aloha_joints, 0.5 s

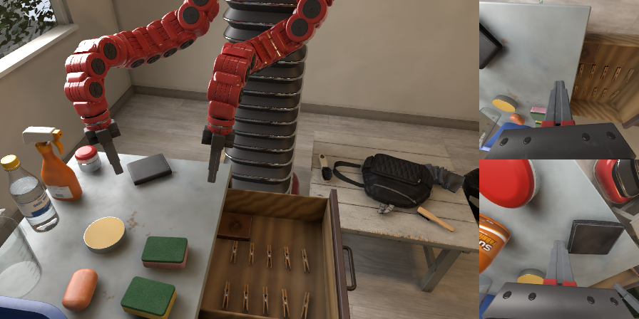R joints -7 11 28 16 61 -34 -50, 598 -314 881, 16 22 -96, -64 77 7, 0. L joints -6 7 -26 24 -48 -32 15, 589 -44 893, 34 -11 -93, -18 97 -18, 0. Torso joints 776. Camera 1212 160 1524, -74 -15 -66, -20 98 0
[-0.113, 0.124, -0.448, 0.423, -0.831, -0.554, 0.253, 0.00, -0.117, 0.197, 0.489, 0.283, 1.066, -0.592, -0.881, 0.00, 0.776]

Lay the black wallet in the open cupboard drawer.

[-0.333, 0.194, -0.388, 0.343, -0.755, -0.603, 0.989, 0.00, -0.118, 0.197, 0.489, 0.283, 1.066, -0.592, -0.881, 0.00, 0.776]
